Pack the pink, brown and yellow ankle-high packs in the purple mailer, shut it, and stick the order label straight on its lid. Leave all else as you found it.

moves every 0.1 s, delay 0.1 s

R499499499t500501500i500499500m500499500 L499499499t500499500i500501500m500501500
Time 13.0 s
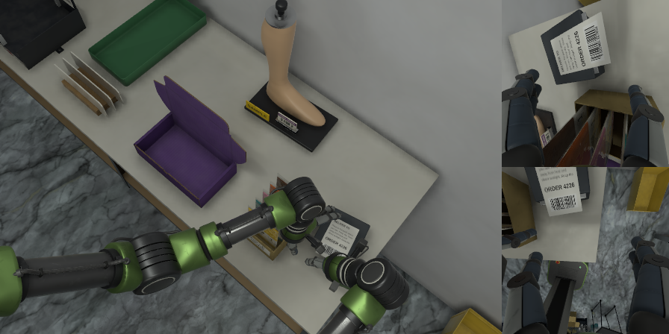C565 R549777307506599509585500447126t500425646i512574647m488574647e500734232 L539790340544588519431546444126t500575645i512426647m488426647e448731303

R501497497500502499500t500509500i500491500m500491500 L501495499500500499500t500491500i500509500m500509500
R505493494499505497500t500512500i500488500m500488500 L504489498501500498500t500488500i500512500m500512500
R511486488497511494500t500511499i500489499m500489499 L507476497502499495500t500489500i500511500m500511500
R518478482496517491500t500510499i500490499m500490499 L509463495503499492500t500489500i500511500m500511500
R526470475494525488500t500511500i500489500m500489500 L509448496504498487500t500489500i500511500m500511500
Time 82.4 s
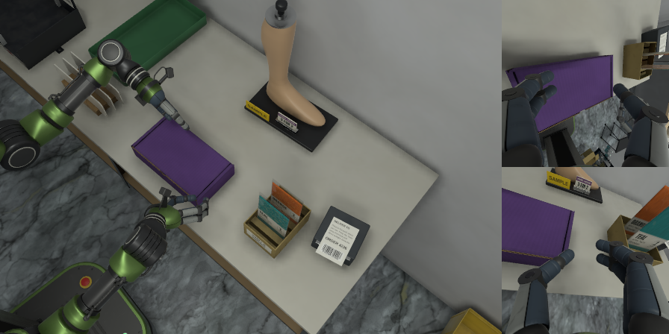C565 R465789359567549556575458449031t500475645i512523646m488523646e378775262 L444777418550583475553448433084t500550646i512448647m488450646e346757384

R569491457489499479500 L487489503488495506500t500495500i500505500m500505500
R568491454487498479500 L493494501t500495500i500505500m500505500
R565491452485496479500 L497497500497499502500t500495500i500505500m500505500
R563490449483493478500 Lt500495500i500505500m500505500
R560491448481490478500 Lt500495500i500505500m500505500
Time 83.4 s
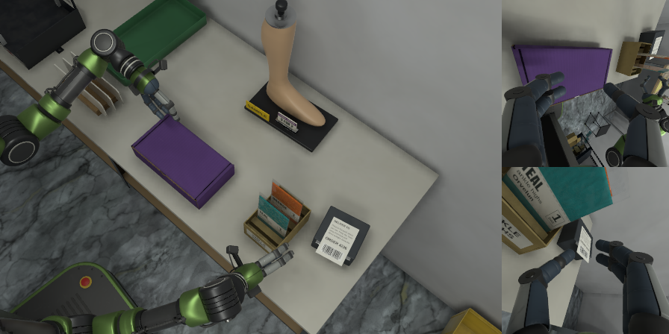C565 R520783323573531562539408499030t500476645i512523646m488523647e402773270 L440773419546582466561443445055t500536646i512462646m488464647e345756387

R560501491477470495500 Lt500495500i500505500m500505500
R552503494481473498500 Lt500495500i500505500m500505500
R540505496485478500500 Lt500495500i500505500m500505500
R526508497490485501500 Lt500495500i500505500m500505500
R514510499494491501500 Lt500495500i500505500m500505500
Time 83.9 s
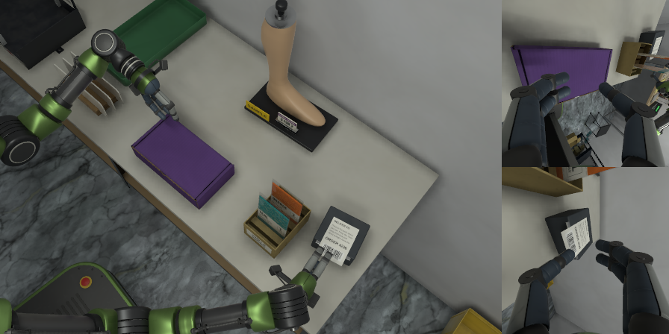C565 R542785320547546575526411538030t500476645i512523646m488523647e434759272 L440774419546582466561443445041t500528646i512469647m488471647e345757387

R505509499497496501500 Lt500495500i500505500m500505500
R501506500 Lt500495500i500505500m500505500
Lt500495500i500505500m500505500
R499501500 Lt500495500i500505500m500505500
Lt500495500i500505500m500505500
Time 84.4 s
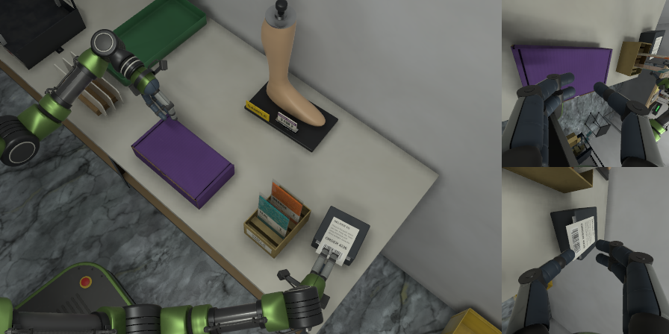C565 R545788320543550576524413543030t500476645i512523646m488523647e440754273 L440774419546582466561443445026t500520646i512476647m488479647e345757387

Lt500495500i500505500m500505500
Lt500495500i500505500m500505500
Lt500495500i500505500m500505500
Lt500495500i500505500m500505500
R498498501 Lt500495500i500505500m500505500
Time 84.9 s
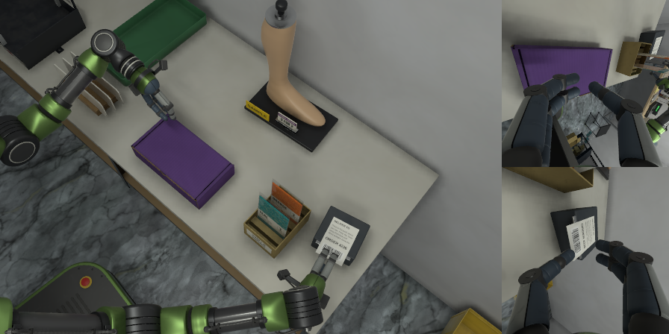C565 R545789320543550576525413543030t500476645i512523646m488523647e440754273 L440774419546582466561443445011t500513646i512484647m488486647e345757387

Lt500495500i500505500m500505500
Lt500495500i500505500m500505500
Lt500496500i500505500m500505500
Li500505500m500505500
Li500505500
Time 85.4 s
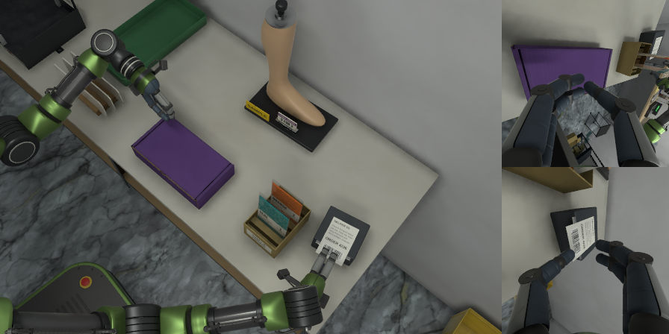C565 R545789320543550576525413543030t500476645i512523646m488523647e440754273 L440774419546582466561443445000t500506646i512491647m488493647e345757387

Lt500497499i500502499m500502499
Lt500493497i500504498m500505498
Lt500490495i500506497m500508496
Lt500489495i500508497m500509496
Lt500496498i500503499m500504498
Lt500500499i500499500m500501500
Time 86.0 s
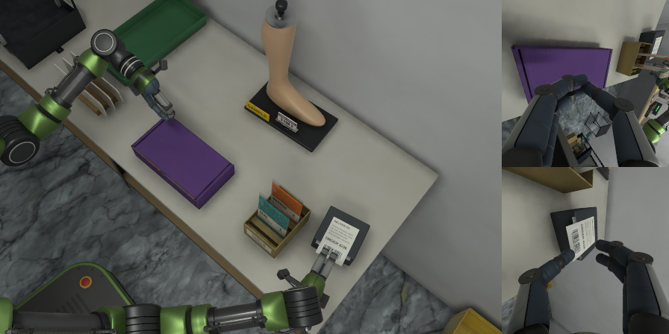C565 R545789320543550576525413543030t500476645i512523646m488523647e440754273 L440774419546582466561443445000t500503645i512495646m488496646e345757387

Lt500501500
Lt500499499i500501499m500502499
Li500501500
R500501501 Li500501500
R502504502
R504510503
R505517503
R504522503
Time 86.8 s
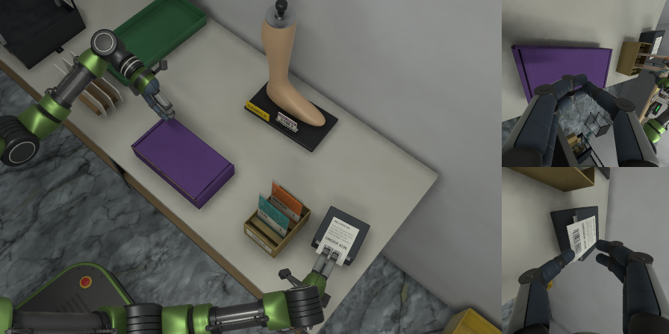C565 R546792321543550576524413543030t500476645i512523646m488523647e441753273 L440774419546582466561443445000t500504644i512494646m488496646e345757387

R502523503
R501518504
R502511506
R503505508
R504501509
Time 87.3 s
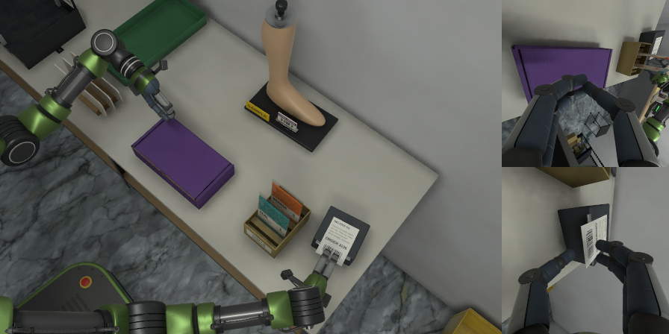C565 R548799323543550576524413543030t500476645i512523646m488523647e443752274 L440774419546582466561443445000t500504644i512494646m488496646e345757387

R504500509
R503499507
R502499505
hold
hold
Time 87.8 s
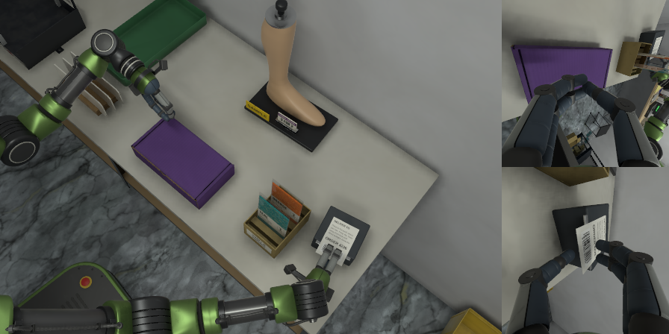C565 R550799326543550576525413543030t500476645i512523646m488523647e445750276 L440774419546582466561443445000t500504644i512494646m488496646e345757387

hold
Rt500504500i500496500m500495500
hold
Rt500504500i500496500m500495500
Rt500504500i500496500m500495500
Rt500504500i500496500m500495500
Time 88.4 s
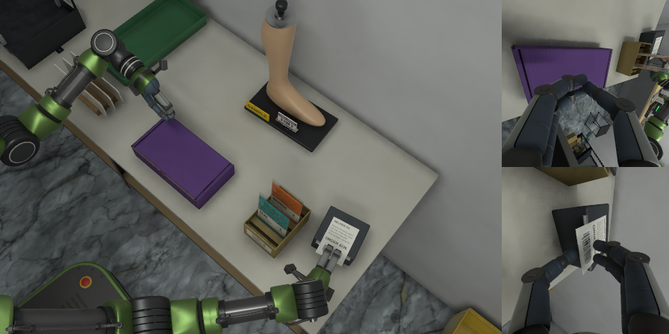C565 R550799326543550576525413543022t500480645i512519646m488518647e445750276 L440774419546582466561443445000t500504644i512494646m488496646e345757387

Rt500504500i500496500m500495500
Rt500504500i500496500m500495500
Rt500504500i500496500m500495500
Rt500504500i500496500m500494500
Rt500504500i500496500m500494500
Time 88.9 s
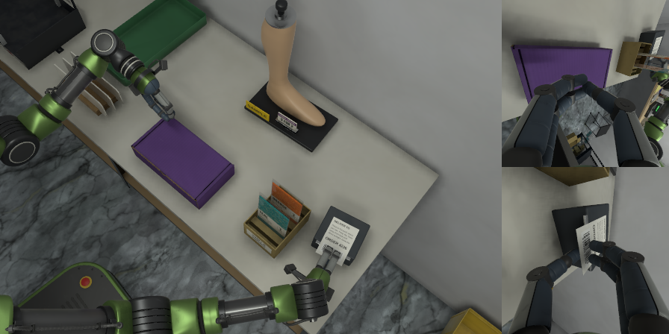C565 R550799326543550576525413543009t500486645i512513646m488511647e445750276 L440774419546582466561443445000t500504644i512494646m488496646e345757387

Rt500504500i500496500m500494499
Rt500504500i500495500
Rt500505500i500495500m500499499
Rt500505500i500495500
Rt500502499i500499500m500496499
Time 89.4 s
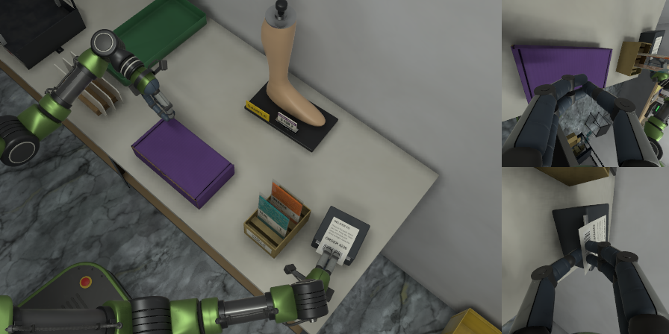C565 R549799326543550576525413543001t500490646i512508647m488508647e445750276 L440774419546582466561443445000t500504644i512494646m488496646e345757387

Rt500504497i500497498m500492497
Rt500508495i500494496m500490496
Ri500495497m500492497
hold
Rt500507497m500492497
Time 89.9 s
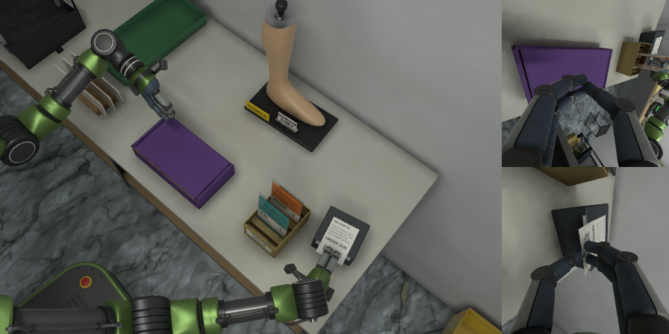C565 R550799326543550576524413543000t500491645i512507646m488506647e445750276 L440774419546582466561443445000t500504644i512494646m488496646e345757387

hold
hold
hold
hold
hold
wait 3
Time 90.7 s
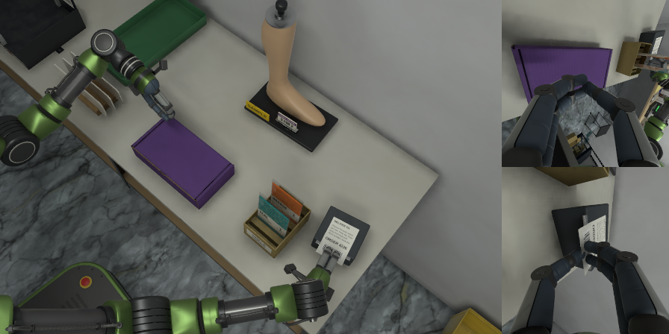C565 R550799326543550576524413543000t500491645i512507646m488506647e445750276 L440774419546582466561443445000t500504644i512494646m488496646e345757387

R498498500
R498497500
R498495500
R498492500
R498488499
R498482499
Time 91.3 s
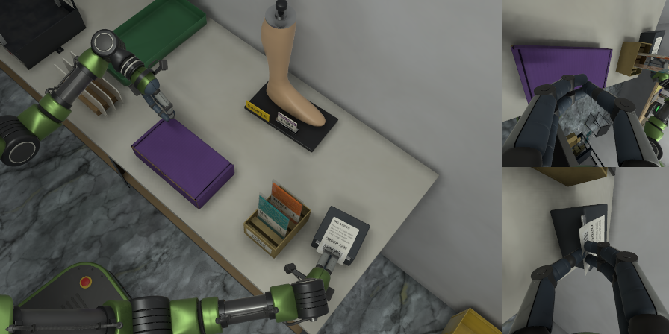C565 R550798326543550576524413543000t500492645i512506645m488506647e445750276 L440774419546582466561443445000t500504644i512494646m488496646e345757387

R498475498
R498465498
R498457498
R498451498500499500500
R498450498
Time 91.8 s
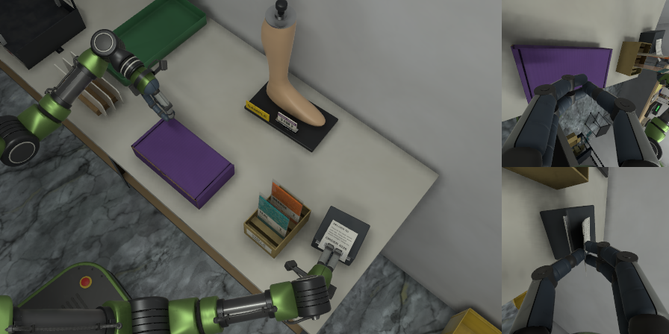C565 R549788326543550575525413543000t500492644i512506646m488505646e444750276 L440774419546582466561443445000t500504644i512494646m488496646e345757387

R498458498
R497469499
R498482499
hold
hold
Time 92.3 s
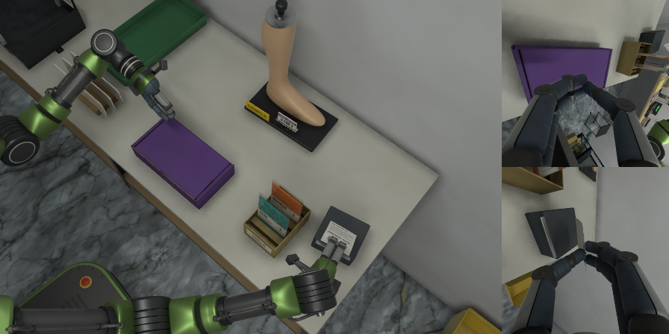C565 R549772325542550576524413544000t500492644i512506646m488505646e446748276 L440774419546582466561443445000t500504644i512494646m488496646e345757387

hold
R498498501 L498501500
R495493503500502498500 L498506500
R492486506500505496500 L498513500
R486475512501510493500 L498522500
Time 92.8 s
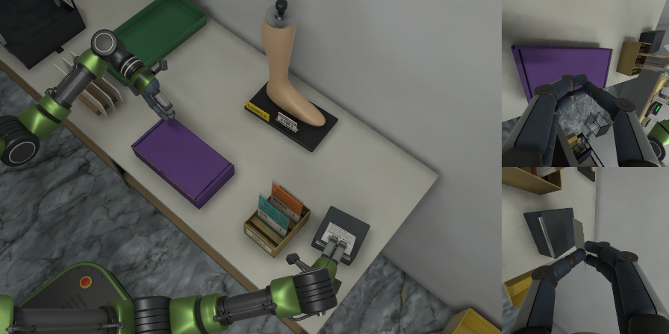C565 R549771325543550576524413543000t500492644i512506646m488505646e446748276 L440774419546582466561443445000t500504644i512494646m488496646e345757387

R480464518502514490500 L498527500
R472452525505518488500 L498528500
R466444530507520487500 L498525500
R460443534508519488500 L499517500
R456449538509516490500 L499511500
